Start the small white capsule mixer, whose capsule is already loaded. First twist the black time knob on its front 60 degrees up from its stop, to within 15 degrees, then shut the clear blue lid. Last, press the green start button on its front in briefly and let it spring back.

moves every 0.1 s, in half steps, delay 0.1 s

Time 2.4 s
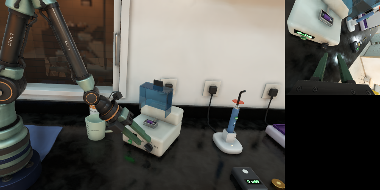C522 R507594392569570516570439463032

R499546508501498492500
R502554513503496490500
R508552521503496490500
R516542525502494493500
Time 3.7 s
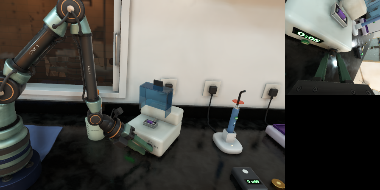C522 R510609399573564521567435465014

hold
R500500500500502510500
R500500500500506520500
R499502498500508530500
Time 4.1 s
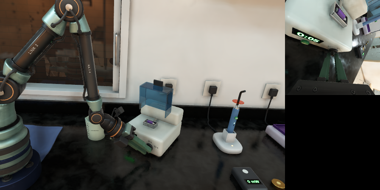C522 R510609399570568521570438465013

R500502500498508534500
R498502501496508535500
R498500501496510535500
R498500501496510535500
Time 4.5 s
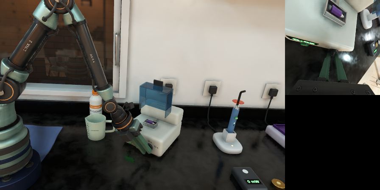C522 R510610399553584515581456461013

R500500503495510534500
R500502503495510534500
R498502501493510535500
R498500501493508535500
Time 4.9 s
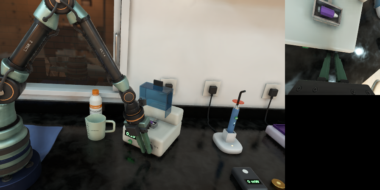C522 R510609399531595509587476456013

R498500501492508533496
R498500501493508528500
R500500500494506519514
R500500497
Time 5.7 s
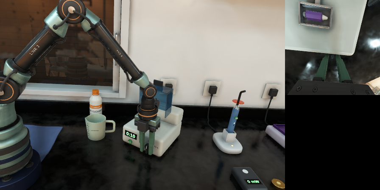C522 R509610399506600502587495451024

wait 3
R495486494503498488500
R492468489505492476500
R490442490507482465500
R490418497504470458503
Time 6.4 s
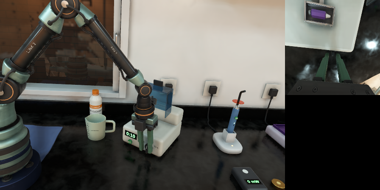C522 R508606398515599504588489453024

R492396509500456456500
R495382521492446456500
R500376530486440461500
R503376535481438467500
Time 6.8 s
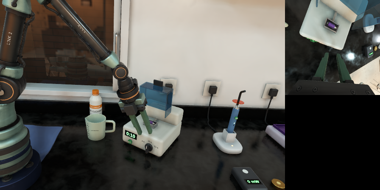C522 R507586399542590513590461480027

R505378544475436473500
R511382552473436477500
R518392564470434480500
R522406573470434483500
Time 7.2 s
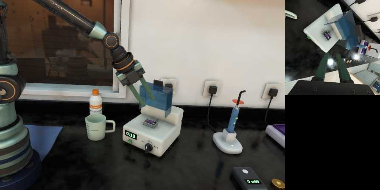C522 R507560407553582520578443527027

R527436580472442486500
R531466579479452488500
R527494567484466492500
R521506549491478494500
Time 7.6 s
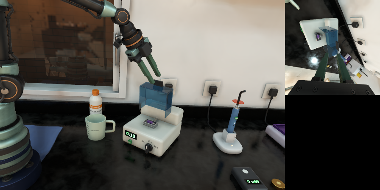C522 R513545422552581526552445566027

R510506527
R504502512
hold
R500500500500500500500
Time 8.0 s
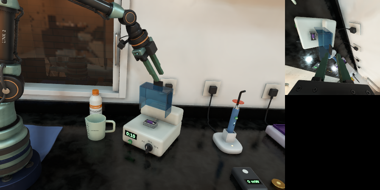C522 R516546429551581528544447573027

hold
R500500500
R500504500
R501516504
R503526508500500500497
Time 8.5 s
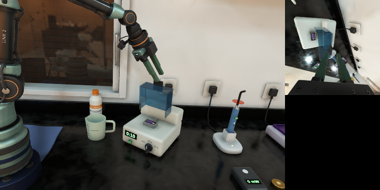C522 R516547429551581528544447573027

R505530506500500500497
R504526505
R501516502500500500492
R498508497
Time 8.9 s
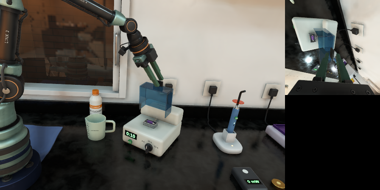C522 R517552430551581528544447573016

R492506486500500497500
R488510477502502496500
R481516467502504493500
R474524457502504493500
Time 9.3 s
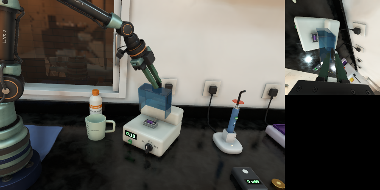C522 R515554427553580528543446572016

R470534453501504492500
R472546451501504492500
R473556453503504490500
R474562455503506490500
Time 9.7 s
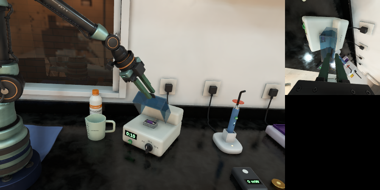C522 R509562418559576528541442570016

R479562461501506492500
R483560470502504493500
R489554478502504493500
R492546486504502495500
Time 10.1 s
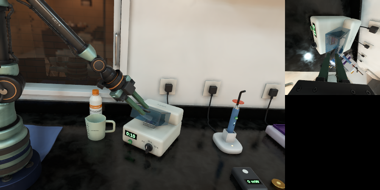C522 R505575411565571527540438567016

R497536492502502496500
R499528496
R499520498502502499500
R499516498
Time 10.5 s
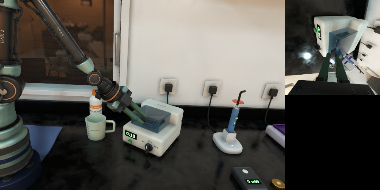C522 R504582409567569528539436566016

R500512500502500499500
R500508500
hold
hold
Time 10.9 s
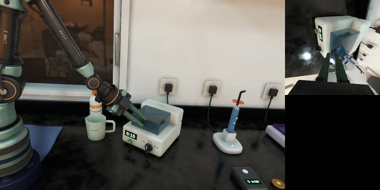C522 R504585409568568528539435565016

hold
R487498482496502508500
R469502468491504519484
R449530475489502528500
R440562492487496532500
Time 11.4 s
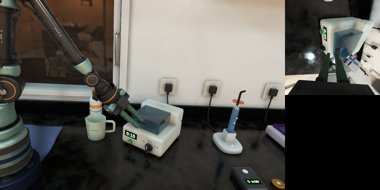C522 R500585405562574524545441567007

R449584508489492526500
R465586516493492515500
R481572514498494507500
R490550507
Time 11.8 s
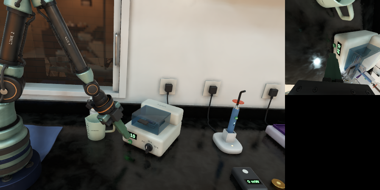C522 R491602407549585522550453573000

R496526505
hold
hold
hold
hold
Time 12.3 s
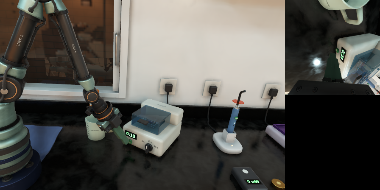C522 R490607408548585522550453573000

R502510503
R508522507500498500500
R510524513
R511518514500498500500
R511510514500498500500
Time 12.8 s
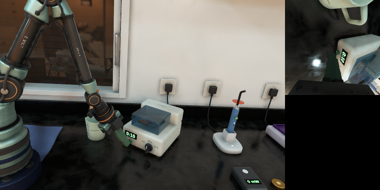C522 R491610409548585522549453573000

R507504512500498500500
R504500509500498500500
R501500504
R498500497
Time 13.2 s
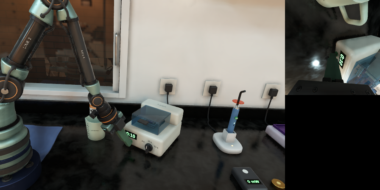C522 R493612411547585523548453574000

R493498490500502500500
R489496486500504500500
R490494483
R493496488500502500500
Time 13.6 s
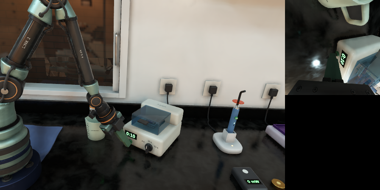C522 R492611409548585523549453574000

hold
hold
R496482495500502500510
R494462489500502503540
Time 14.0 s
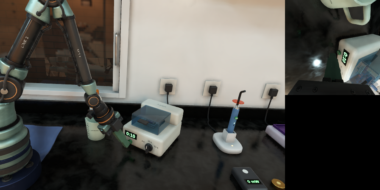C522 R491611408548585522550453573000

R492442486496502505540
R490430483496504508540
R488418477497506510531
R492406476498506507500
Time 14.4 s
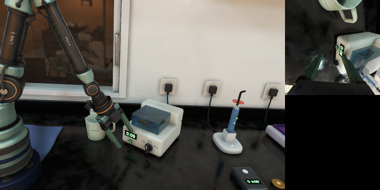C522 R488600405545587519553457573077

R485416473498506507500
R488428477498504501500
R491446482500504500500
R495462486500504497500
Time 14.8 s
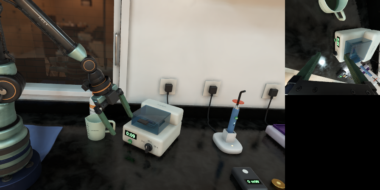C522 R486582400543589517557459571080

R497478492
hold
hold
hold
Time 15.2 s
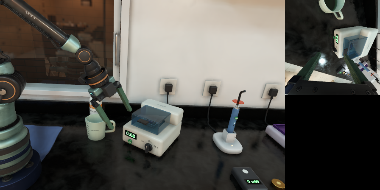C522 R485577398544588517558458570080

hold
hold
hold
hold
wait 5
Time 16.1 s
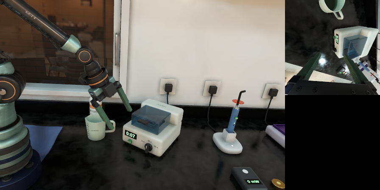C522 R485577398544588517558458570080

hold
hold
hold
hold
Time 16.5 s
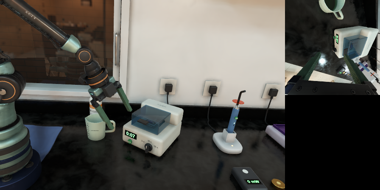C522 R485577398544588517558458570080

done
